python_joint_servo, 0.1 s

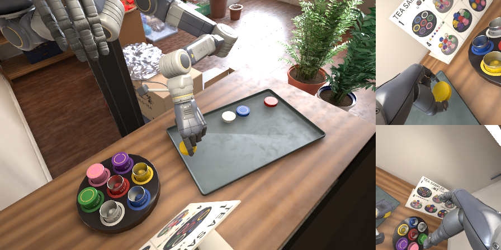R joints -41 102 29 68 -59 -116 -14, 532 -69 470, 0 0 -100, 100 0 0, 96, tips 15 -12 123, 21 106 124, 4 106 125, -13 107 122, -28 104 102. L joints 32 65 -79 94 38 -74 45, 555 72 98, 2 0 -100, -97 23 -2, 30, tips 15 -15 124, 14 -77 125, 6 -45 63, -10 -43 56, -22 -42 51. Torso joints 566. Base. Camera 934 -98 624, -62 29 -73, 49 87 -8
right.servo_j([-0.723, 1.787, 0.501, 1.189, -1.030, -2.021, -0.236])
right.gripper.move(0.096)
right.move_thumb(0.015, -0.012, 0.123)
right.move_index(0.021, 0.106, 0.124)
right.move_middle(0.004, 0.106, 0.125)
right.move_ring(-0.013, 0.107, 0.122)
right.move_little(-0.028, 0.104, 0.102)
left.servo_j([0.555, 1.134, -1.385, 1.646, 0.669, -1.287, 0.789])
left.gripper.move(0.030)
left.move_thumb(0.015, -0.015, 0.124)
left.move_index(0.014, -0.077, 0.125)
left.move_middle(0.006, -0.045, 0.063)
left.move_ring(-0.010, -0.043, 0.056)
left.move_little(-0.022, -0.042, 0.051)
torso.move(0.566)
base.move(0.000, 0.000, 0.000)

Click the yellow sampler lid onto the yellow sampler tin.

right.servo_j([-0.722, 1.791, 0.501, 1.186, -1.030, -2.021, -0.235])
left.servo_j([0.418, 1.149, -1.382, 1.606, 0.663, -1.282, 0.822])
left.gripper.move(0.016)
left.move_thumb(0.016, -0.033, 0.121)
left.move_index(0.017, -0.059, 0.122)
left.move_little(-0.021, -0.041, 0.052)
torso.move(0.564)
